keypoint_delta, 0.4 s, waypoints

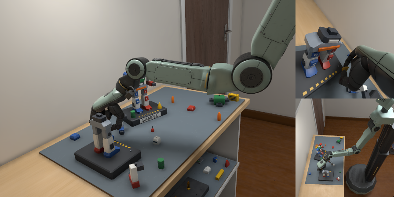R -183 411 777, -6 100 1, -99 -6 16, 6, tips 22 37 129, 25 70 131, 8 54 76, -14 52 68. Base. Camera 476, -3 36 93, 100 8 0

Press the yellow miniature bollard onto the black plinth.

R479520482493499501504499500t501513494i502487493m500499501r500500500 B500500499
